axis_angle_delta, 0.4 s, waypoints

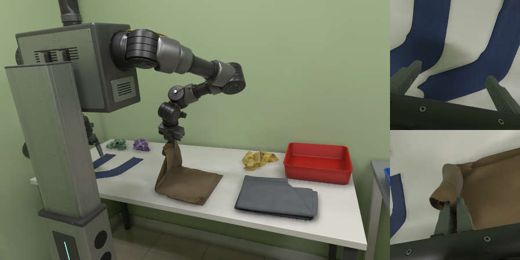R 365 -154 195, 43 24 -87, 0 -96 -27, 7. L 341 347 114, 25 0 -97, 0 -100 0, 110. Base. Camera -682 -768 636, 86 41 -30, 40 -91 -8

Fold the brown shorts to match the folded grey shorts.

right position: -0.2 -1.3 -0.7; rotation: 1.00 0.07 0.00 2.2; gripper: 0.4
left position: 0.0 -0.1 0.0
base: 0.0 0.0 0.0
